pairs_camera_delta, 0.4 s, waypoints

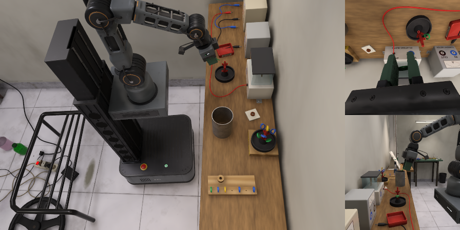R 167 -237 1098, 43 45 78, -11 -84 54, 20. Base. Camera 1028, -15 -51 -84

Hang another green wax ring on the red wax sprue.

position x=+35 y=+7 z=+101 rotation rx=-6.6 ry=-20.7 rz=-6.7 grip=-1 | base forward=+0 left=+0 turn_left=+0.0
